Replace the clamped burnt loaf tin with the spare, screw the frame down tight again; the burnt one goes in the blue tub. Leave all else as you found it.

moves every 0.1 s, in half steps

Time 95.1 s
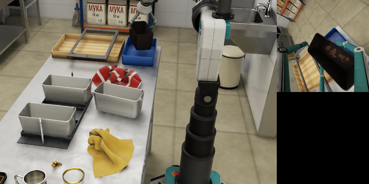C531 R512685745488582556518558420116t500430699i555527700m445526700e600640741

hold
hold
hold
hold
hold
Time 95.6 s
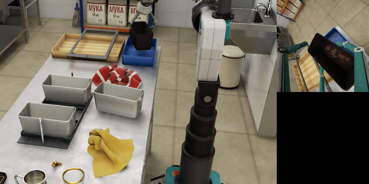C531 R512685745488582556518557420116t500430699i555527700m445526700e600640741

R500492496
hold
hold
R502494496
hold
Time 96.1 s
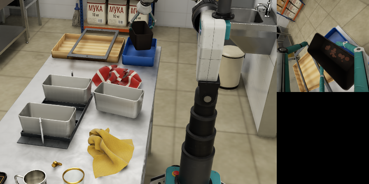C531 R511685745488582556518557420116t500430699i555527700m445526700e600640741

hold
hold
hold
hold
R501516494499502503500e516502499
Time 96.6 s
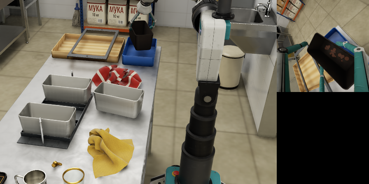C531 R511685745488582556518557420116t500430699i555527700m445526700e600640741

R503538493498502504500e518502495
R503562493
R503572493
R502570496
R502558496
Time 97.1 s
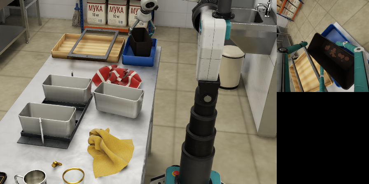C531 R511697745487582556516557420116t500430699i556527700m445527700e602640741

R502534496
hold
hold
hold
hold
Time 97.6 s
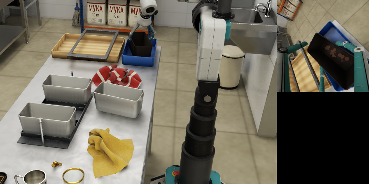C531 R511702745487582556516557419116t500430699i555527700m445526700e602640741

R501498497
R501502497
R501504497
R502506496
R502506496
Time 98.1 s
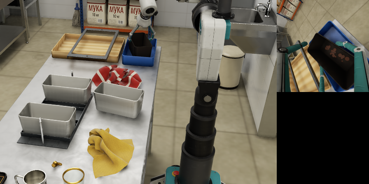C531 R511703745487582556516557419116t500430699i555526700m445526700e602639741

R502508496
R502494496
hold
hold
hold
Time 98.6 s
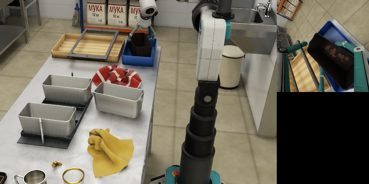C531 R511704745487582555516557419115t500430699i555525700m444525700e602639741

hold
hold
Ri481495500m520494500
R501494497501500502500i492498500m508498500
Ri500501500m499500500e509500499
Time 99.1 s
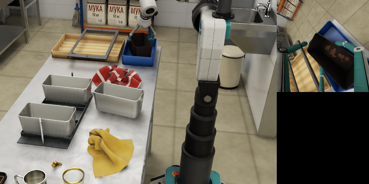C531 R511703745487582556516557420115t500430699i556525700m444526700e602639741

R501492497t500498500i501501500m499501500
R502492496t500497500i501501500m499501500
R502492496t500497500i501501500m499501500
R502488496t500495500i504503500m495504500
R503478498t500495500i509509500m492508500
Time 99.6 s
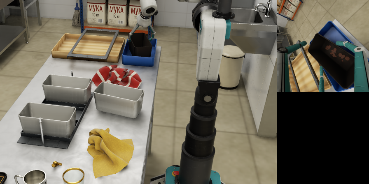C531 R511702745486582556516557420124t500426700i558527700m440528700e602639741

R503464498t500498500i507509500m495508500
R501448497500498500500t500502500
R497432492500494500500i500502500
R489424483499488498500m500501499
R467428452499482498500m500501499
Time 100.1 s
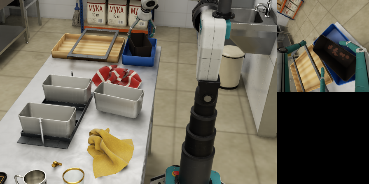C531 R511692744485582555518557420136t500425700i565536700m435536700e602638741

R439442420498478497500i500501500
R412462390500476496500m500501500
R398480375500478496500
R391490368499478498500
R390496366497478499500
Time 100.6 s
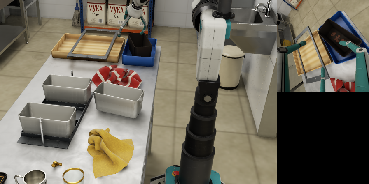C531 R494685724479583552532556424136t500425700i565537700m435537699e577622742

R387498366497478499500e345428462
R387498368496478498500e348436448
R387498368496478498500e352446436
R388496367496478498500e362456430
R393496364497478499500e370468424
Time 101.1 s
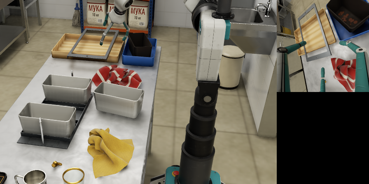C531 R469685697473584547544554428136t500425700i565537700m435537699e544608730

R396498360497476499500e379476419
R402498356496474498500e387482413
R411498351496474498500e395490411
R428498344496472498500e405492409
R445498338496470498500e415496409
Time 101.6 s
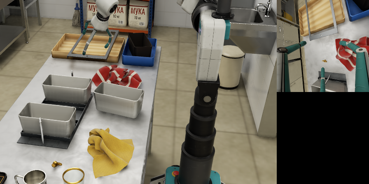C531 R449685667467586540557552436136t500425700i565537700m435537699e519604711

R473496332496468498500e426496412
R500496331496468498500e439492416
R539496335496468498500
R568498344496468498500
R596498357496470498500
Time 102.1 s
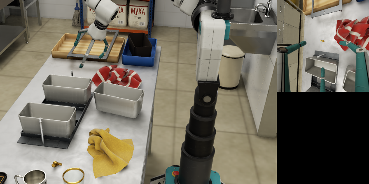C531 R450685633461587530571549449136t500425700i565537700m435537699e506602692

R613498370496472498500
R627498380496474498500e476482437
R634500390496474498500
R626512397498476497500
R608528406498476497500
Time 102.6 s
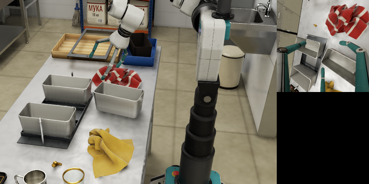C531 R474685608457588521580548463136t500425700i565537700m435537699e500598678

R570542424498480497500
R534550445498484497500
R513538468498488497500
hold
hold
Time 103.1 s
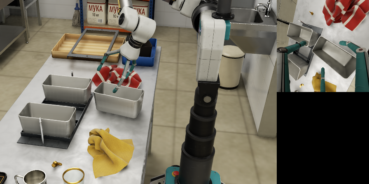C531 R483693597457589515584545471136t500425700i565537700m435537699e496603669

hold
hold
hold
hold
R501500497
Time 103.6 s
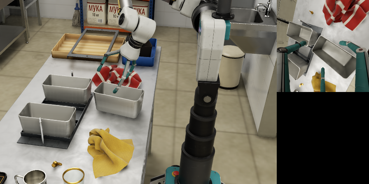C531 R483694597457589514585545472136t500425700i565537700m435537699e496603669

hold
R502500499
hold
hold
hold
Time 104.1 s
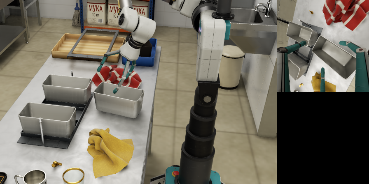C531 R483694597457589514585545472136t500425700i565537700m435537699e496603669

hold
hold
R501522494
R500544493500502500500
R501558494e489532486
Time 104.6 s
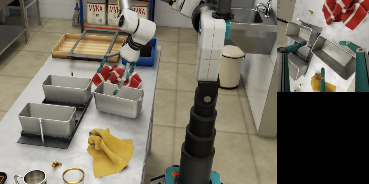C531 R483697597457589514585545472136t500425700i565537700m435537699e495605668

R502558496
R503538498
R503520498
hold
hold
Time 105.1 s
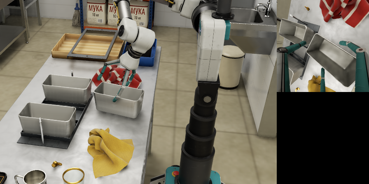C531 R483705596457589515584545471136t500425700i565537700m435537699e494609666

hold
Ri490494500m510494500
Ri475486502m525485502
Ri475486501m525486501
Ri474486499m525486499
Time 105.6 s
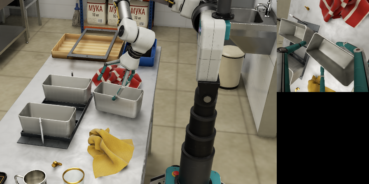C531 R483705596457589515584545471120t500425700i556528701m444528701e494609666

Ri473491499m527491499
Ri473493499m527493499
Ri474495499m527495499
hold
hold
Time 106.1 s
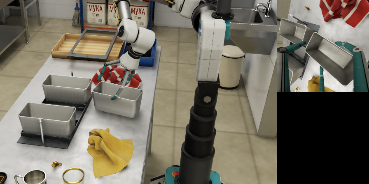C531 R483705596457589515584545471118t500425700i555526701m445526701e494609666

hold
hold
hold
R503494498
hold
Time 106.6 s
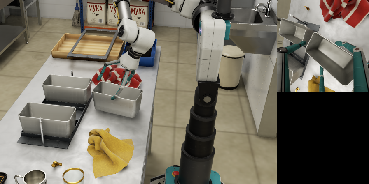C531 R482705596457589515584545471118t500425700i555526701m445526701e494609666

hold
hold
R502472496
R502446496
R502410496
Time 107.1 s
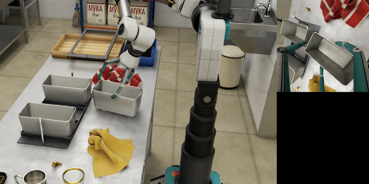C531 R482701596457589515584545471118t500425700i555526701m445526701e494607667

R503382498
R503358498500496500500e534424530
R496350498500494500500e539422534
R462368489500490500500e532444527
R420400480500490500500e518472517
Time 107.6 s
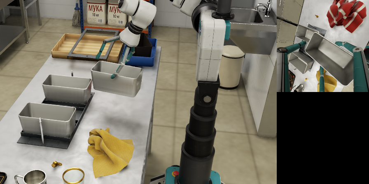C531 R481676596457589513585545473118t500425700i555526701m445526701e500593672

R381440470500490500500e501500502
R359470465500490500500e490516488
R349486462500490500500e482526476
R346492461501488502500e478530466
R345496462499488503500e477530457
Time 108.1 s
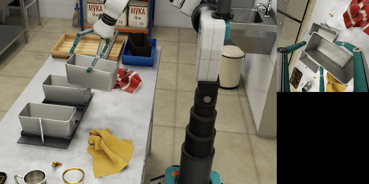C531 R453668589457590511587544480118t500425700i555526701m445526701e498596669

R345498462499488503500e476532449
R343500463499490503500e476536441
R350510463499490503500e477540434
R382548472
R420590480499494503500
